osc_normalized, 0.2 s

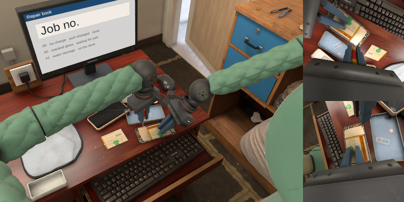R 606 -192 21, 13 66 -74, 98 -19 0, 13. L 654 -137 72, -1 -1 -100, -19 98 -1, 13. Base. Camera 95 211 824, 58 -40 -71, -53 -85 4

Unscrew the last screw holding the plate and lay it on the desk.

[0.000, 0.000, 0.000, 0.000, 0.000, 0.000, 0.76, -0.014, 0.091, 0.023, -0.001, -0.002, -0.659, 1.00, 0.000, 0.000, 0.000]
